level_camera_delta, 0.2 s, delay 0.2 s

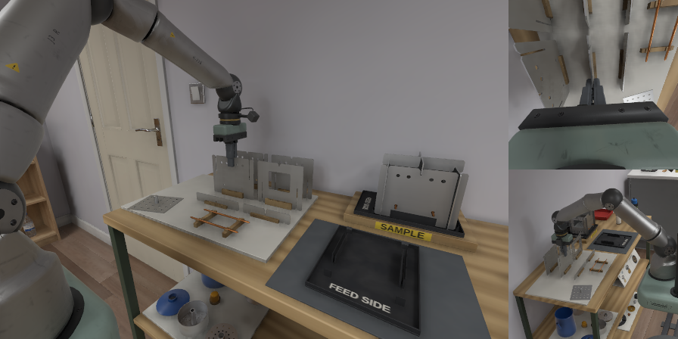R -74 185 701, 0 100 0, -51 -1 -86, 2. Base. Camera 304, -1 29 96, 100 2 0

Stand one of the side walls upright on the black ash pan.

R500473501500500500498 B500500500
